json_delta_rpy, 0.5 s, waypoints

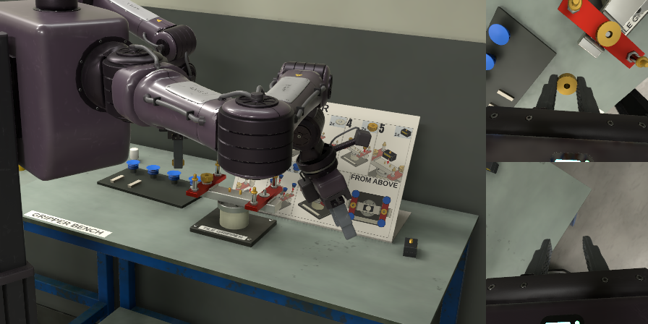R 388 -405 183, 37 -21 -91, -49 -87 0, 44. L 406 138 137, 0 0 -100, -58 -81 0, 26. Base. Camera -486 -1145 714, 61 71 -35, 77 -64 3

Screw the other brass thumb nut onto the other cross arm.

{"right": {"position": {"x": 0.5, "y": -0.3, "z": -0.5}}, "left": {"position": {"x": 61.0, "y": -155.2, "z": 20.1}, "rotation": {"roll": 0.1, "pitch": 0.3, "yaw": 32.5}, "grip": 0.00}}
